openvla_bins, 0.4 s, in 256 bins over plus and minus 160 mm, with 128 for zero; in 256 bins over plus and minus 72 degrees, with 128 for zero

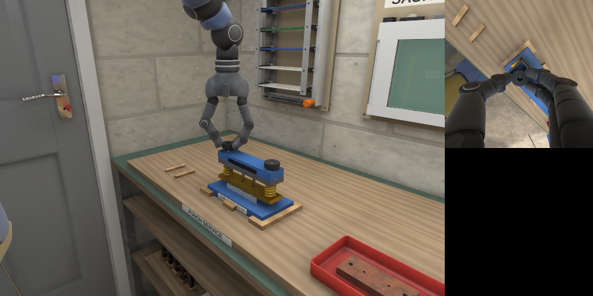R 14 -21 782, 1 94 33, 100 2 -9, 25, tips 0 -24 177, 15 22 177, -15 24 178. Camera 1170, -2 -94 -34

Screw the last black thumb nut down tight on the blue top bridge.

129 128 129 128 191 150 16 128 128 128 128 128 128 128 128 128
